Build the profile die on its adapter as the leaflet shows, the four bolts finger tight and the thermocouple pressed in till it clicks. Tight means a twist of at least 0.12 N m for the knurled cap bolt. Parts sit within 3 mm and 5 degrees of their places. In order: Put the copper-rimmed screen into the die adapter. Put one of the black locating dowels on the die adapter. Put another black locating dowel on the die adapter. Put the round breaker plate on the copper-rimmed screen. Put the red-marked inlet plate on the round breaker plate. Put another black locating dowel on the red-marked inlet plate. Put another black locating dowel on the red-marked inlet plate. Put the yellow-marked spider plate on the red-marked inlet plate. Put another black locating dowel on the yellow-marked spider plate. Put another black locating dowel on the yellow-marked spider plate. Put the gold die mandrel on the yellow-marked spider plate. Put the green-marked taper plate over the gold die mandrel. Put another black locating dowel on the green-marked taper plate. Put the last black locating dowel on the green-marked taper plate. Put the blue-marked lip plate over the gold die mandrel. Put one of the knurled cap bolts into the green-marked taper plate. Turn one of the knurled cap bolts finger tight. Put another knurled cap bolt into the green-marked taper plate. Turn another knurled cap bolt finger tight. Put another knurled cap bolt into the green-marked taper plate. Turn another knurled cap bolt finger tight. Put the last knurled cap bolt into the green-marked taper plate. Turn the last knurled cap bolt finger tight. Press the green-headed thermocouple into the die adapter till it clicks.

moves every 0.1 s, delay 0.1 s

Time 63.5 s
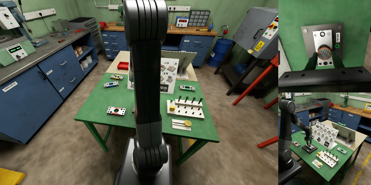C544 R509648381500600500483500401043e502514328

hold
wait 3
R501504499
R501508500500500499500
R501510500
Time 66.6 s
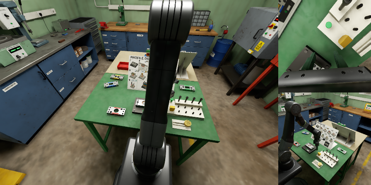C544 R543647379499600501560501420055e519514330

R555501495500462499500
R550505495500465499500
R534511496499476499500
R518514498499488499500
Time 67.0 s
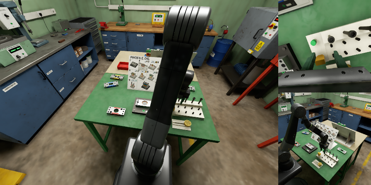C544 R570648377499600501596501472055e531518332

R506510499500495499500
hold
hold
hold
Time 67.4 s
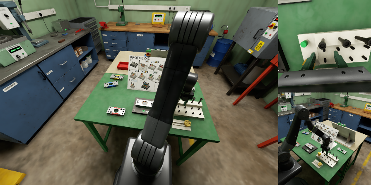C544 R575652376500600500599500484055e535520336

hold
hold
R499499500
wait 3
R499509500500500500468
R498518501
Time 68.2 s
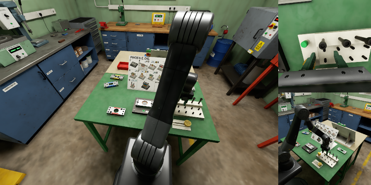C544 R575652376500600500599500484055e535520336

R499519501
R499515500
R499509499
hold
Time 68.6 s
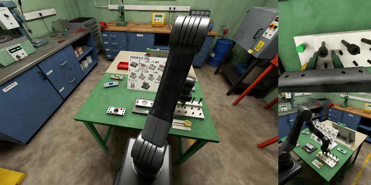C544 R574660377500600500599500484029e537524341

hold
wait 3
R500499499500500500478
hold
hold
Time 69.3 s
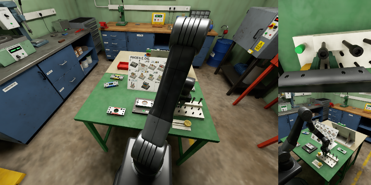C544 R574660377500600500599500484023e537524342

hold
hold
hold
R499494500
R499485499
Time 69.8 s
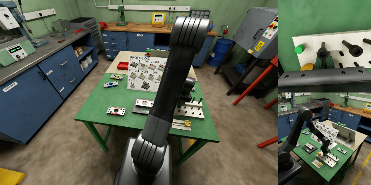C544 R574660377500600500599500484009e538524342

R490475500
R474467501
R458470503
R446482503
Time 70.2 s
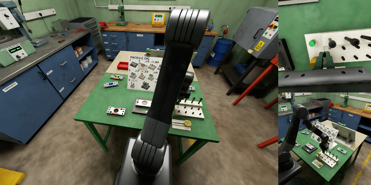C544 R567649378500600500599500484009e531519335

R440493504
R438498505
R439500505
R439501504
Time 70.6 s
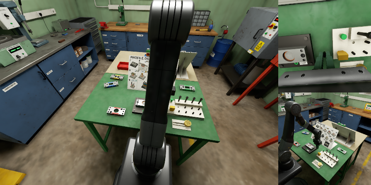C544 R541646380501600500599499484009e518514329

R438501504
R438501504
R439501505
R441501505
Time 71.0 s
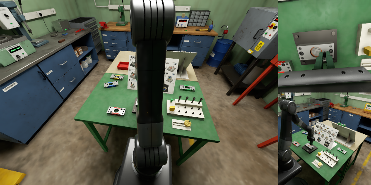C544 R518646382501600500599499484009e506513328

R451503504
R468508502
R485509501
hold
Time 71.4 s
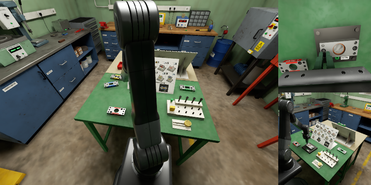C544 R496648383500600499599500484009e497514329

hold
R500500499
hold
R500502499
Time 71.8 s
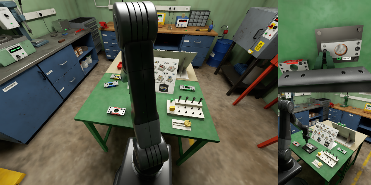C544 R496649383500600500599500484009e496515330

R501506499
R501509499
R500510499
R499508499
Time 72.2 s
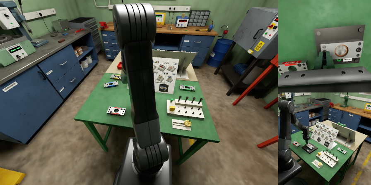C544 R496652383500600500599500484009e495516332

hold
hold
R499500499500500500515
R499500499500500500514
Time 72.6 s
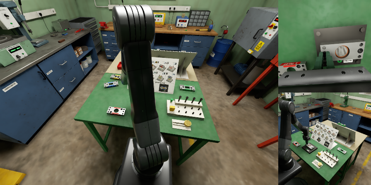C544 R496653383500600500599500483009e494517334

hold
hold
R499500499500500501500
hold
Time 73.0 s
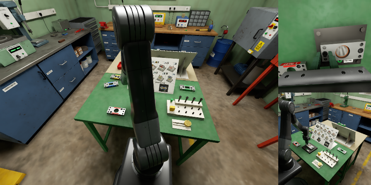C544 R496654383500600500599500483022e494517334

hold
hold
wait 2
R502500499
hold
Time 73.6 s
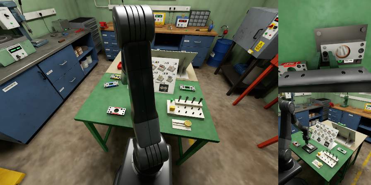C544 R496654383500600500599500483023e495517334

hold
hold
R501489500
R502477500
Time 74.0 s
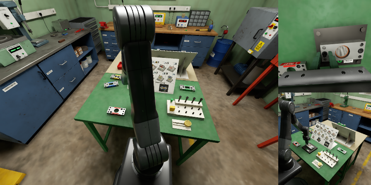C544 R496653383500600499599500483023e495517334

R508463500
R516452500
R530452501
R542461503
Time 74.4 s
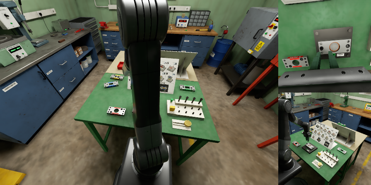C544 R501636384500600500599500483023e500511322

R552476505
R558489505
R561499503
R562504500
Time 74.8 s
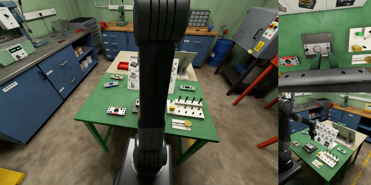C544 R524627386499600500599501483023e508509316

R562507496
R561507492
R560508488
R559509486
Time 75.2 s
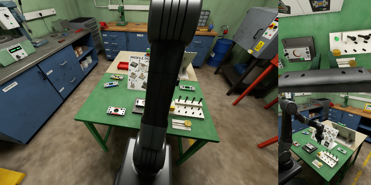C544 R551629384499600500599501483023e517511321

R556512486
R552516486
R545522488
R539528490
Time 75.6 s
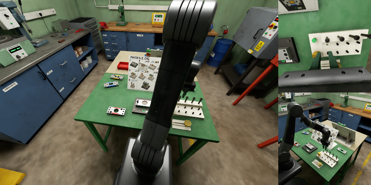C544 R574635378499600500599501483023e528514325

R530533491
R521536493
R512536496
R505533498
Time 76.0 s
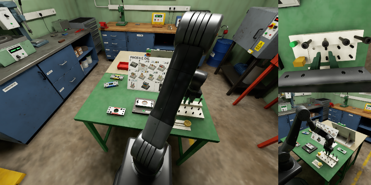C544 R586650375499600500599501483023e539521334

R501526499
R500518499
R499509499
hold
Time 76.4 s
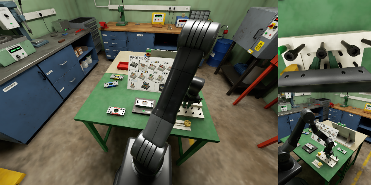C544 R587660375500600500599500483023e545526340

hold
R499499499
hold
hold
R498499499
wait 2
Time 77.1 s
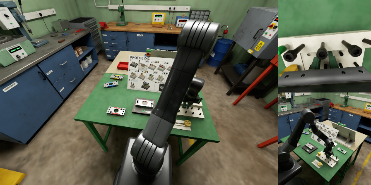C544 R587660375500600500599500483023e545527341

hold
R499500499501500500478
hold
R499499499
hold
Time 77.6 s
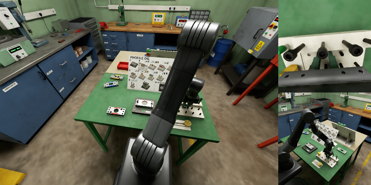C544 R587661375500600501599500483023e545527341

hold
hold
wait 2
R499494499
R499484499
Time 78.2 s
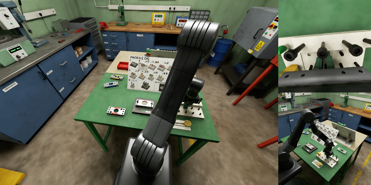C544 R587660375500600500599500483009e545526341

R492472499
R478463500
R462465502499500500500
R448477503
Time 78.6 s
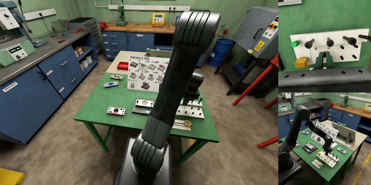C544 R580648375500600501599500483009e538520334

R440489503
R438497503
R438502503
R438505504
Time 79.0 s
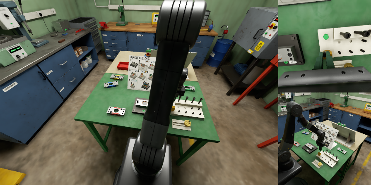C544 R558643377500600500599500483009e524514328

R439506503
R440506503
R450507502
R468510501
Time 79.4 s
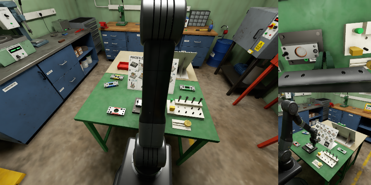C544 R529646378501600500599499483009e512513327

R485510501
hold
hold
hold
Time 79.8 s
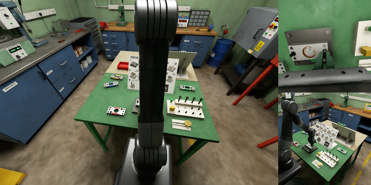C544 R523649379500600500599500483009e508514329

hold
hold
R500500500
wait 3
R501504499
R501508500
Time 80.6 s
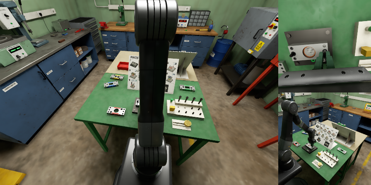C544 R523649379500600500599500483009e508514329

R500510500
R500509499
hold
R500501499
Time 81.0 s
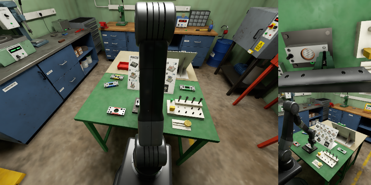C544 R523653379500600500599500483009e508516333

hold
hold
R500500499500500500514
hold
hold
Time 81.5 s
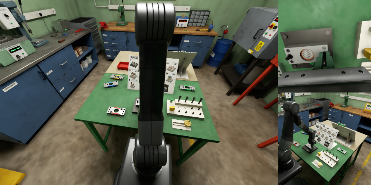C544 R523654379500600500599500483010e508516334

hold
hold
R500499500
hold
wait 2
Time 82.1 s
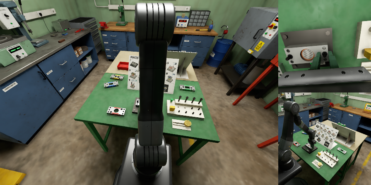C544 R523654379500600500599500483023e508516334

R501489498500500500534
R506477495
R520469486
R535467477
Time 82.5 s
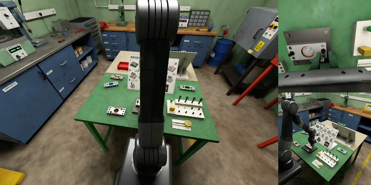C544 R525647378500600500599500483031e509514329

R546476470
R552489465
R554499464
R554504464
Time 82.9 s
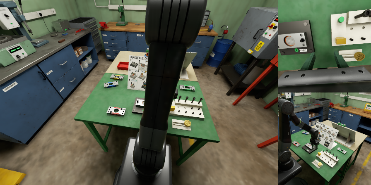C544 R546639365499600500599501483057e515509314

R554508464500500499500
R554511465
R552514466
R546517470
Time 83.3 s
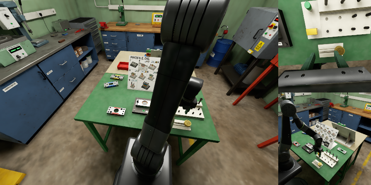C544 R569642349499600501599501483057e525509313

R531519479
R516519489
R505512496
hold
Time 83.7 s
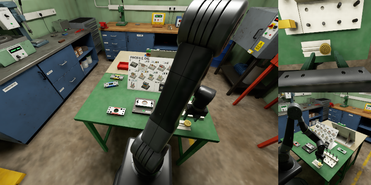C544 R580650342499600501599501483057e536513317

R499500499
hold
R500501500
R500506500
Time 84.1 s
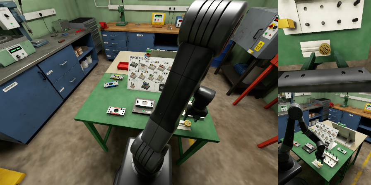C544 R581651342500600500599500483057e537514318

R500511500
R500516499
R500519500
R499516500
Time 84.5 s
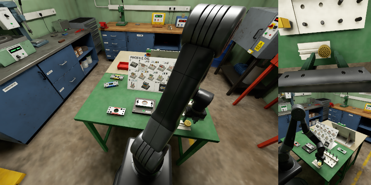C544 R581656342500600500599500483057e540516321

R499511500
hold
R499501499
hold
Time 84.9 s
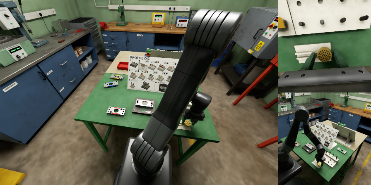C544 R581661342500600500599500483057e544518325

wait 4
R499499500
hold
hold
R499500500500500500460
R499500500500500500460
R499499499500500500460
R499499499500500500460
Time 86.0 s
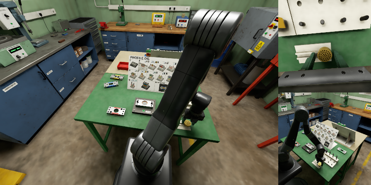C544 R581661342500600500599500483046e544518326

R499498500500500500490
R498490501500500500490
R495480504500500500490
R483474517
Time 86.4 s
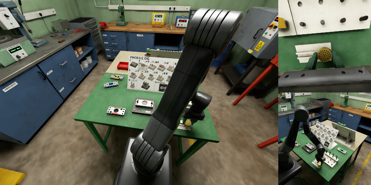C544 R580659342500600500599500483043e543518324

R469471531
R461473539
R459475541
R459477541
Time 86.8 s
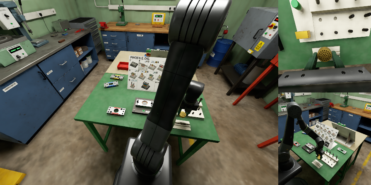C544 R572649351500600500599500483043e529512320

R460476541501500500500
R459476541
R457476540
R456476537
